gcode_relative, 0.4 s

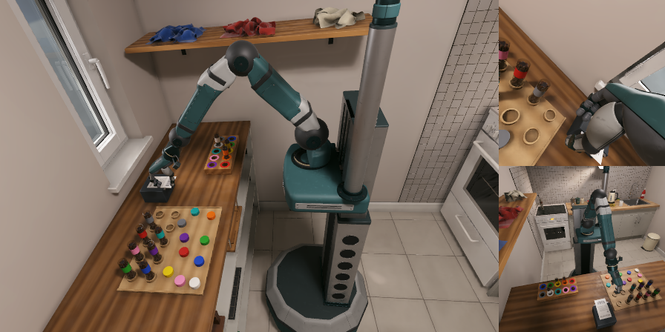R 631 63 160, 0 -1 -100, 100 9 0, 38, tips 15 20 124, 21 73 125, 4 73 125. Base. Camera 118 817 870, 16 -76 -62, -99 -13 -10

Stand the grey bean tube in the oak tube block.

G91 G1 X40.2 Y79.0 Z-5.4 A0.3 B-0.2 C6.4 S38.2
